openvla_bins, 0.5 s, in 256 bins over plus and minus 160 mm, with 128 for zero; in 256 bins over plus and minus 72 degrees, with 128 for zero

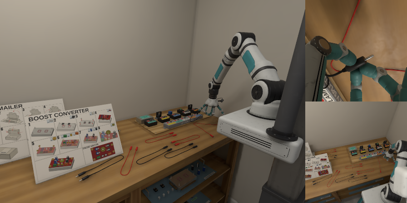R 473 113 1370, -1 94 34, -58 27 -77, 11, tips 0 -13 133, 102 -33 137, 7 11 132, -8 11 133, -103 -34 137. Base. Camera 570, 4 -96 -28

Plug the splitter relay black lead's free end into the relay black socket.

84 124 194 135 127 125 0 128 128 128 128 128 128 128 128 128 128 128 128 128 128 128 128 128 128
